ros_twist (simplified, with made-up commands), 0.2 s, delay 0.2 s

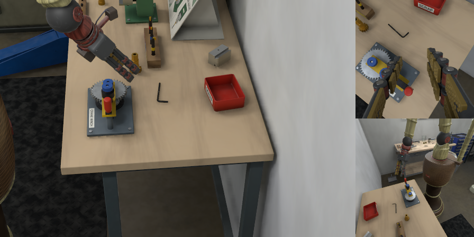R 514 -88 238, 55 16 -82, 29 -96 0, 45. Camera 69 -1293 1181, 34 67 -66, 90 -44 1

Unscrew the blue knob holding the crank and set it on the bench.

twist: {linear: {x: -0.015, y: 0.043, z: -0.015}, angular: {x: -0.07, y: 0.30, z: 0.03}}
gripper: {position: 0.045}
